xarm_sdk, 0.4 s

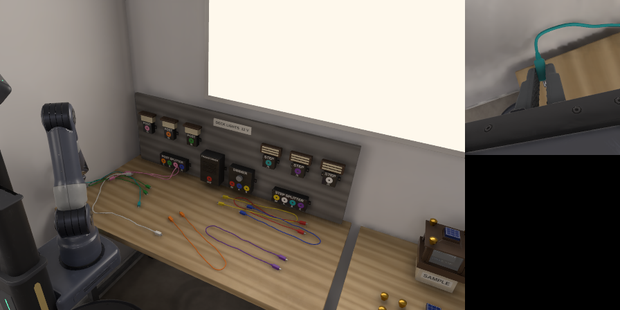R 275 326 70, 5 57 -82, 100 -9 1, 12. Base. Camera -563 -925 1037, 78 38 -49, 46 -89 4
arm.set_servo_cartesian([275.0, 325.7, 69.8, 179.5, -35.1, 85.4])
arm.set_gripper_position(92)
base.move(0.0, 0.0, 0.0)

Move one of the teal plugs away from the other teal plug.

arm.set_servo_cartesian([277.2, 325.1, 20.0, 179.6, -35.0, 85.3])
arm.set_gripper_position(184)
